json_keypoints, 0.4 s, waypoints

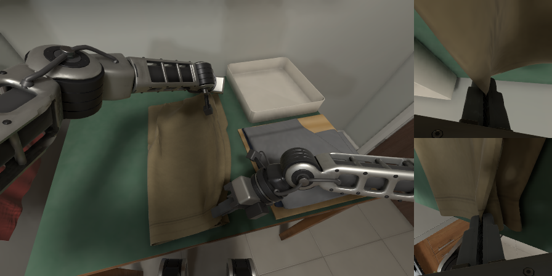R 239 -27 824, -18 69 -71, 18 -68 -71, 3. L 673 -10 844, 69 -12 -71, 17 99 0, 3. Base. Head 0 53. Camera 115 0 1274, 61 0 -79, 0 -100 0
{"right": {"points": [260.6, -108.9, 909.1, 237.4, -18.7, 832.5, 241.5, -34.5, 816.3]}, "left": {"points": [590.1, 4.1, 929.0, 675.4, 1.3, 843.8, 671.5, -21.6, 843.8]}, "base": [0.0, 0.0, 0.000], "head": [0.000, 0.918]}

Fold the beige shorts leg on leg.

{"right": {"points": [258.8, -104.3, 913.7, 235.7, -15.7, 835.5, 239.2, -29.5, 821.4]}, "left": {"points": [588.0, 9.7, 937.0, 673.2, 6.6, 851.8, 669.6, -14.9, 851.8]}, "head": [0.002, 0.916]}
